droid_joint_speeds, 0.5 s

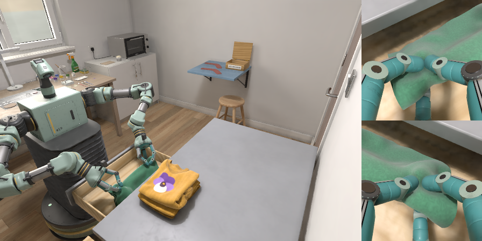R joints 76 39 -78 108 -152 65 -31, 637 -88 760, 69 40 -60, 18 -90 -40, 8, tips 0 -13 144, 10 3 142, -12 5 143. L joints 98 41 -109 108 -149 45 -6, 638 107 761, 69 -40 -60, -17 -90 40, 5, tips 0 12 145, 7 -2 143, -12 -4 144. Torso joints 119. Base. Camera 1262 -464 1483, -51 70 -50, 81 58 -2

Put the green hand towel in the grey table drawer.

[0.01, 0.02, -0.03, 0.09, -0.03, 0.09, 0.02, 0.94, 0.000, 0.000, 0.000, 0.000, 0.000, 0.000, 0.000, 0.000, 0.000, 0.02, 0.02, -0.01, 0.09, -0.02, 0.10, 0.01, 0.90, 0.000, 0.000, 0.000, 0.000, 0.000, 0.000, 0.000, 0.000, 0.000, 0.000, 0.000, 0.000, 0.000]
